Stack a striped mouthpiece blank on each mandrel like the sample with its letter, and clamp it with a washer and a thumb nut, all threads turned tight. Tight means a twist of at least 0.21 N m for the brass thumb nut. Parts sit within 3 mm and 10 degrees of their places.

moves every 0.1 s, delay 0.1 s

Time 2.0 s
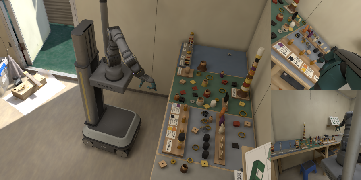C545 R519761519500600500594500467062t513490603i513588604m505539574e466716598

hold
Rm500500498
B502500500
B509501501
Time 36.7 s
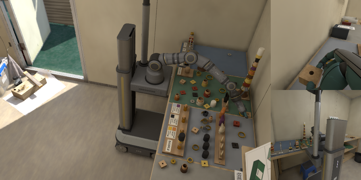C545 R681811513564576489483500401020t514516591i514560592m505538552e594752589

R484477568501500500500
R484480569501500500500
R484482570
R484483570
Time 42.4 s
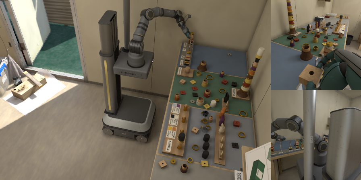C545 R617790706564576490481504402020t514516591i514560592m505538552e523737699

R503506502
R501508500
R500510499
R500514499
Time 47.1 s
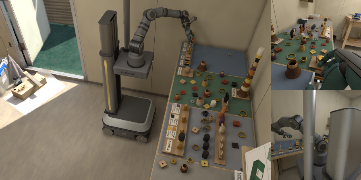C545 R617784685557578476459501409029t513511590i513568592m505536562e527734694

R513508475499507501500e519506493
R517512465498509502500e525508489
R519516454498511502500e530510486
R520519444498513503500e534512481
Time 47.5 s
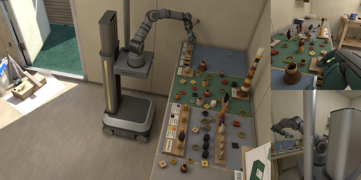C545 R621787677554579470453499412029t513511590i513568592m505536562e533736692

R519523435499515503500e537515475
R516525427500516504500e538516467
R512527420501518504500e538517460
R506528414502519504500e535517454
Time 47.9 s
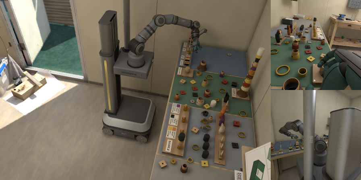C545 R627795654544580460437495422029t513511590i513568592m505536562e546742683

R500529411503520503500e531518449
R493529409504521502500e526518445
R486527410504521501500e519517443
R480525414505521500500e513517444
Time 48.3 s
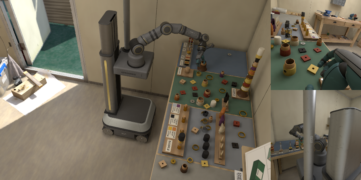C545 R628806622529583453420494440029t513511590i513568592m505536562e558748665

R475523420505520500500e507516446
R473520428505518499500e502513450
R473517438504516499500e498512456
R475513449504514499500e496511464
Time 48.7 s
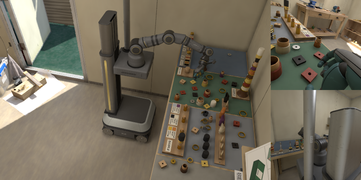C545 R619815593516587453407497462029t513511590i513568592m505536562e562754645

R479510461503511499500e496509472
R484507474502508499500e496505481
R491503486
hold
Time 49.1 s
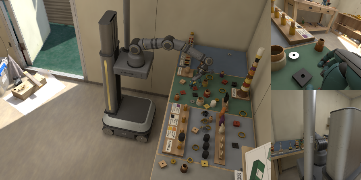C545 R610819577511588454403500477029t513511590i513568592m505536562e560758634

R499500499
hold
hold
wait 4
R501511494
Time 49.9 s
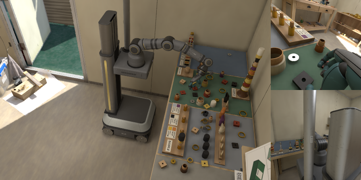C545 R610820576510588454402500478029t513511590i513568592m505536562e560758633

R501522489
R501528488
R501523492t500502500i500497500
R501515496t501505500i501495500
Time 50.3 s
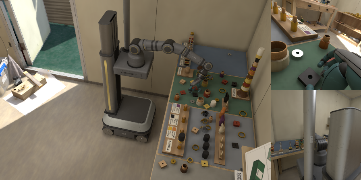C545 R610827573510588454402500478029t513511590i513568592m505536562e561763631

R500507498i501495500
Rt501504500i501495500
Ri500495500
Rt499499500i500498499
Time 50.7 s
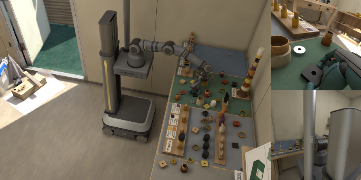C545 R610830572510588454402500478022t514515591i514563592m505536562e562767631

Rt499502499i500496498m500500498
Rt500506498i501493497m500500497
R500498500t500503499i500498499
R500487500t500501500i500499500m500500497
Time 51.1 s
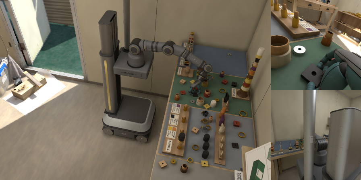C545 R610830572510588454402500478021t513516590i514561591m505536560e562766631

R500473501m500500497
R500458509500498500500t501502500i501495500
R500449520500494500500i501495499m500500498
R501447537500489499500
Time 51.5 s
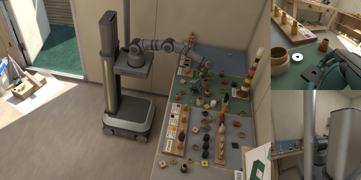C545 R610820574511588454403500477021t514516591i514561592m505536557e561761632

R501451550500485499500t500504499m500501498
R501459561500482499500t500505499i500495499e473447530
R501466566500481499500i501494498m500501498e472456528
R502473570500480499500t500506499i501493498
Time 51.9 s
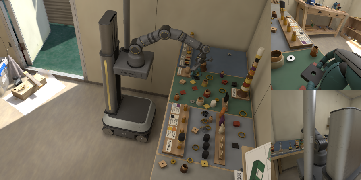C545 R611802593521588457409501458021t514516591i514561592m505537555e553740642

R502477572500480499500t500507498i501492497m500500498
R502481573500479500500i501491497
R502484573501479500500
R503487573501478499500t501507498
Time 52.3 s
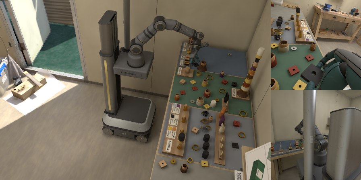C545 R613794620533587464424502436021t513516591i514561592m505537553e543729652

R503489573501478499500
R502491573501478499500
R502492574501478499500
R503494574501478499500
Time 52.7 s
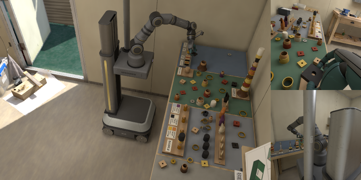C545 R614790647543587475445504417021t514516591i514561592m505537553e537724659

R503495574501478499500
R503498574501478499500t501505499i501494498e502504515
R503499574501478499500t500503499i500496499
R503502573501479499500m500500501
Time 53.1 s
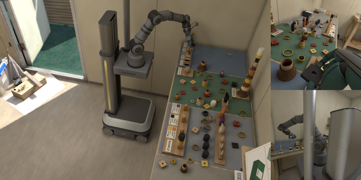C545 R615789675549587489470505405021t514516591i514561592m505537553e535724665

R502504569501480499500t500504499i501495499
R502508556501483499500t500503499
R501510540501487499500i501495499
R501507521
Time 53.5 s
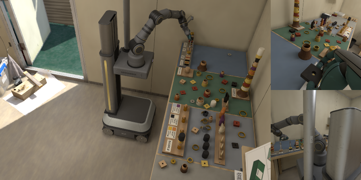C545 R616791700551586501493505400021t514516591i514561592m505537553e538728673

R500503508501497500500m500500501
hold
hold
hold
hold
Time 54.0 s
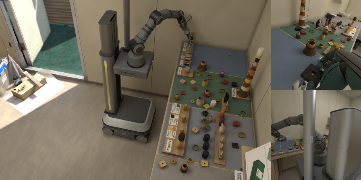C545 R616792704551586504498506400021t514516591i514562592m505537554e538729674

hold
R501499498
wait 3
R502499503500501499500
R504500508500502498500
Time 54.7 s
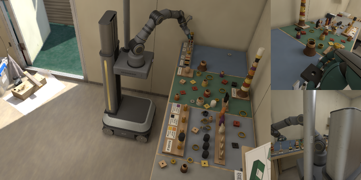C545 R617792704551586504498506400021t514516591i514562592m505537554e538729674

R505502511500503498500
R505504509499503498500
R503506506
R502506502500501499500
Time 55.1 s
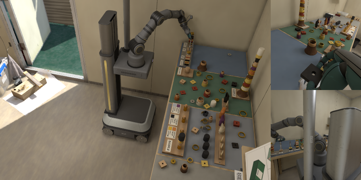C545 R619793707553585502495506400021t514516591i514562592m505537554e541732677

R501508500
R500510499
R499514499
R499515498
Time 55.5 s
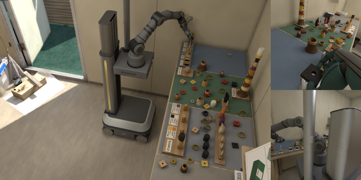C545 R619796708554584502494506400021t514516591i514562592m505537554e542734679

hold
R500504498
Ri500495498
Rt500504499i500494498m500500499
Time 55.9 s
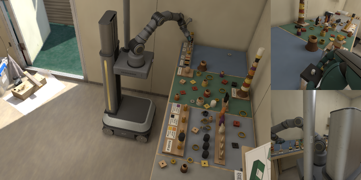C545 R619800708554584502494506400021t514516591i514561592m505537554e542735679

Rt500505499
R500501499500501501500t500507498i501493497
R500506499499502503500i501492497
R500514500498502505500m500500499
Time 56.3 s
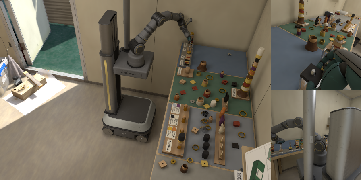C545 R619800708553585501493505400021t514516591i514561591m505537554e542735679

R500530500498502504500t500506498i501493498
R501543500497501502500i501494498
R501546500t500503499i500497499e514523509
R500540500497500500500t500502499
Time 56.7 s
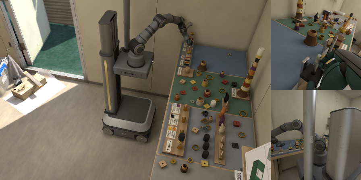C545 R619812708549587497491502400020t514517591i514561591m505537553e546740682

R500528499t500501500i500499500
R500517499t500499500i500499500
R500508499t500498500i500501500
Rt500497500
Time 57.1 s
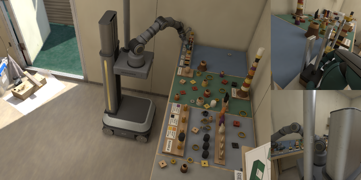C545 R619822708549587495491499400022t514516591i514562592m505537553e549747685

Rt500497500i500502500
Rt498495500i499505499m500500502
Rt498497500i499505500m500500505
Rt500499500
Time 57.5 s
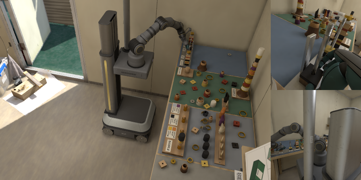C545 R619823708549587495491500400028t513511591i513566591m505537554e549747685

R500497499i500501500m500500505
R500486499m500500505
R500473499m500499504
R500459499
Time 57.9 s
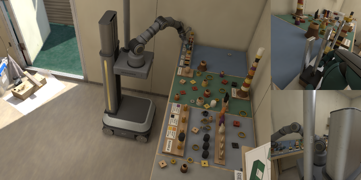C545 R619820708549587495491500400029t513511591i513568591m505537560e549746684

R500450499m500500501
R499441496500501500500
R498435491500502501500
R495433479500506501500
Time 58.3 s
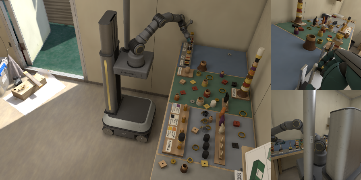C545 R619801707549587495491500400029t513511591i513568591m505537562e545739682

R493436467500510501500
R489448452500514501500
R487462440500518502500e487478472
R485478431500521502500
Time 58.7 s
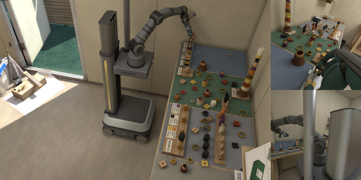C545 R615779694547588489478500402029t513511591i513568591m505537562e539730676

R484490427501522502500
R483501425501522502500
R483508425501523502500
R483515425501523503500
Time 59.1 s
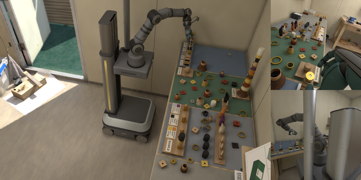C545 R609776667541589478452500412029t513511591i513568591m505537562e534723665

R484519427501522503500
R484523428501522502500
R484526429501521501500
R484528430502521501500
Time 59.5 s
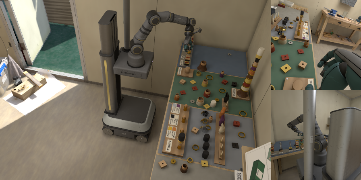C545 R602784641531590470429500429029t513511591i513568591m505537562e532721658

R485530431502521502500
R485533432502521502500
R485535433501520501500
R485536434501519501500
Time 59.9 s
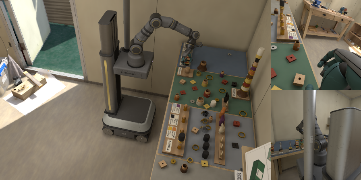C545 R596795615520592465413500451029t513511591i513568591m505537562e536723652

R485538435502519501500e522520472
R486540438502518500500
R487541442502517500500
R490537455501513500500
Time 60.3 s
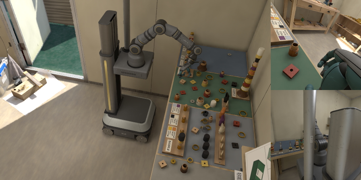C545 R590810592510593463404500473029t513511591i513568591m505537562e544730643

R493531468500509500500
R496519484500505500500
R498508493
hold
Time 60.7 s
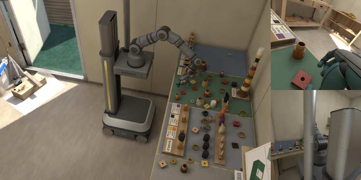C545 R588820581506593463401500484029t513511591i513568591m505537562e550739635

hold
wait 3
R500500501
hold
hold
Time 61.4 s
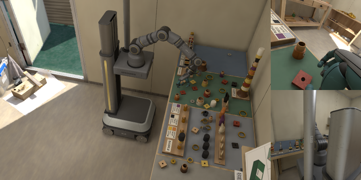C545 R588820581506593463401500484029t513511591i513568591m505537562e550739635

hold
R501511494
R502522489
R502527488
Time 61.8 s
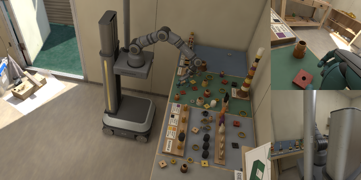C545 R588822580506593463401500484029t513511591i513568591m505537562e550739635

R501523491500499499500t500503500i500497500
R500514495t500506500i500495500
R500507498
Ri500495500
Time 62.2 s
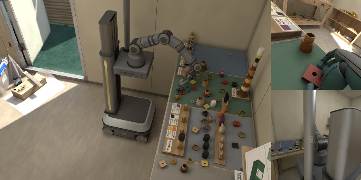C545 R588830577507593463401500483023t513515591i513564591m505537562e553745633

Ri500495500
Rt500498500i500499500
Rt500501499i501497499m500500499
Rt500505499i501494498m500500497
Rt500506499i501494498
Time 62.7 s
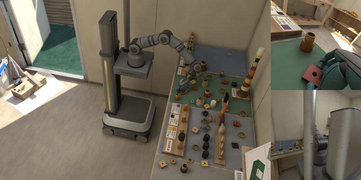C545 R588830577507593463401501483021t514515590i514561591m505537561e553745633

Rt500505499m500500497
R500493500t500504499i500497499m500500497
R500482500
R501469507500498500500m500500497
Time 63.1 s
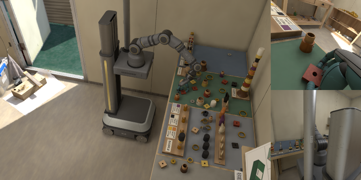C545 R589829577507593463401501483020t513517590i514561591m505537557e553745633

R503460519499494500500
R506457535499488500500e478467520
R509458550500484499500
R511462559500480499500i501495499
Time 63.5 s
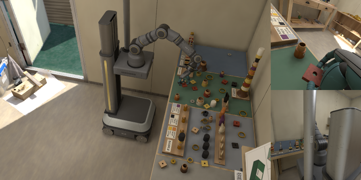C545 R590815586511592463404501474020t513517590i514561591m505537555e548736638

R512466565500479499500t501504499i501494499m500501499
R512470567500478499500t501505499i501493499m500501498
R512473568500478499500t501506499i501492498
R512475569500477499500t500507498
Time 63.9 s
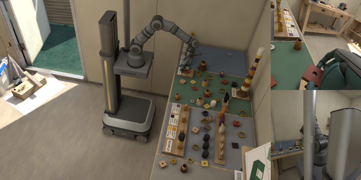C545 R595802610522592468414503449020t514517591i514561592m505538554e538725648

R513477570500477499500i501492497
R514479570500476499500
R514482571501476499500
R514484571501476499500
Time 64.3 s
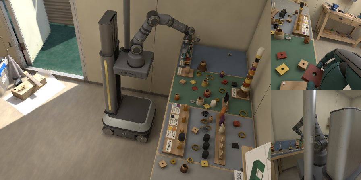C545 R600794636532591475433503425020t514517591i514561592m505538553e531721655

R513486571501477498500
R513490570501477498500t500504499i501495499m500500499
R513495568501477499500t500503499i501496499m500499500
R512502558501480499500m500500501
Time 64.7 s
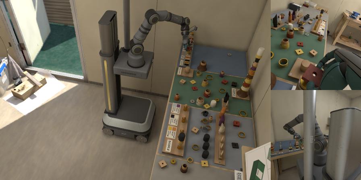C545 R606789663539591487458505409020t514517591i514561592m505538553e529720661

R508510542501486499500
R505512524501492499500m500500501
R502507510501496500500
hold
